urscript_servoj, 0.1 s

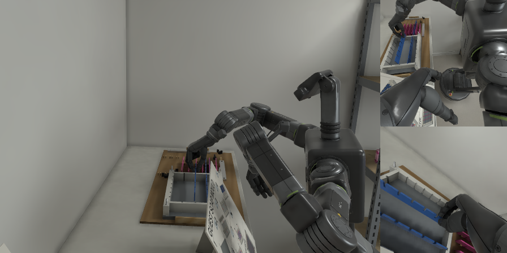R joints 107 39 -90 112 67 -72 65, 515 -79 105, 2 6 -100, 97 24 3, 0, tips 15 41 125, 23 55 125, 6 55 125, -10 43 56, -22 42 51. L joints 77 86 -33 128 146 -103 7, 187 279 202, -58 4 -81, -36 89 30, 96, tips 15 12 123, 21 -106 124, 4 -106 125, -13 -107 122, -28 -104 102. Torso joints 212. Base. Camera 196 1338 659, 23 -94 -25, -97 -25 4
servoj([1.8759, 0.6826, -1.5628, 1.9591, 1.1660, -1.2628, 1.1357]) # right
rq_move(255) # right
set_thumb([0.015, 0.041, 0.125]) # right
set_index([0.023, 0.055, 0.125]) # right
set_middle([0.006, 0.055, 0.125]) # right
set_ring([-0.010, 0.043, 0.056]) # right
set_little([-0.022, 0.042, 0.051]) # right
servoj([1.3467, 1.4984, -0.5809, 2.2321, 2.5470, -1.7996, 0.1141]) # left
rq_move(0) # left
set_thumb([0.015, 0.012, 0.123]) # left
set_index([0.021, -0.106, 0.124]) # left
set_middle([0.004, -0.106, 0.125]) # left
set_ring([-0.013, -0.107, 0.122]) # left
set_little([-0.028, -0.104, 0.102]) # left
set_torso([0.212])
set_base([0.000, 0.000, 0.0000])

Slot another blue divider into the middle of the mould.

servoj([1.8609, 0.6909, -1.5596, 1.9546, 1.1774, -1.2437, 1.1237]) # right
set_thumb([0.017, 0.054, 0.120]) # right
set_index([0.022, 0.047, 0.122]) # right
set_middle([0.006, 0.050, 0.123]) # right
set_base([0.000, 0.000, -0.0002])
